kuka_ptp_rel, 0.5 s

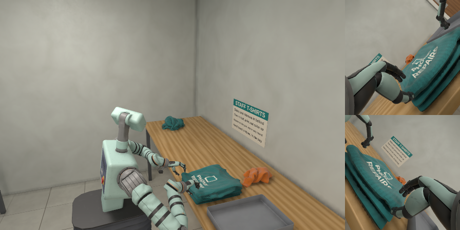R joints 37 55 -48 143 21 -87 93, 455 -123 95, 50 13 -86, 83 23 51, 38, tips 12 14 104, 18 64 105, 4 65 105. L joints 47 49 -57 139 24 -100 103, 461 90 95, 50 -11 -86, -84 19 -51, 37, tips 13 -14 104, 17 -64 105, 3 -64 105. Torso joints 194. Base. Camera -81 -1190 960, 34 89 -31, 93 -36 -1

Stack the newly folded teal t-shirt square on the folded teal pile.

R: PTP_REL {A1 11.97, A2 10.03, A3 9.64, A4 -2.59, A5 34.60, A6 0.21, A7 -6.45}
R: GRIP(38.8)
L: PTP_REL {A1 10.97, A2 14.32, A3 10.18, A4 -3.18, A5 31.51, A6 15.06, A7 -15.75}
L: GRIP(38.9)
